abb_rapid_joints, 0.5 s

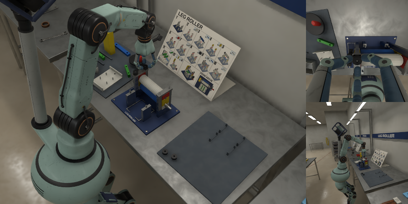R joints -15 8 106 -2 58 136, 410 110 1049, 0 0 -100, -50 -86 0, 28, tips 0 -21 145, 20 9 146, -19 13 146. Torso joints 257. Base. Camera -294 -781 2076, 43 50 -75, 76 -65 0
MoveAbsJ [-15.1,7.5,105.7,-2.4,58.3,136.3], vmax, fine, tool0;
g_MoveTo 27.8;
Set_thumb [0.0,-21.1,145.2];
Set_index [19.8,9.3,145.8];
Set_middle [-18.8,12.8,146.3];
Set_torso [257.0];
Set_base [0.0,0.0,0.0];

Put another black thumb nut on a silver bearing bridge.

MoveAbsJ [-5.0,-0.6,110.6,-0.5,61.4,108.0], vmax, fine, tool0;
g_MoveTo 37.3;
Set_thumb [0.0,-26.0,146.2];
Set_index [23.5,13.5,146.8];
Set_middle [-22.5,13.8,146.3];
